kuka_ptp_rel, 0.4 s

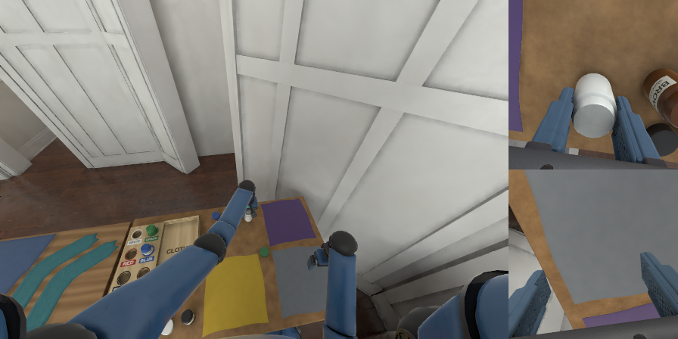R joints 16 -14 128 0 -113 -16, 336 -287 115, 0 0 -100, 0 100 0, 94. L joints -21 38 47 0 -85 29, 618 13 49, -1 0 -100, -13 99 0, 41. Torso joints 725. Base. Camera 133 -3 874, 71 -3 -71, -4 -100 0

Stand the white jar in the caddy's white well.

R: PTP_REL {A1 0.01, A2 0.05, A3 -0.07, A4 0.00, A5 0.00, A6 -0.01}
L: PTP_REL {A1 0.12, A2 -1.47, A3 10.68, A4 0.00, A5 -9.22, A6 -0.14}
L: GRIP(35.4)
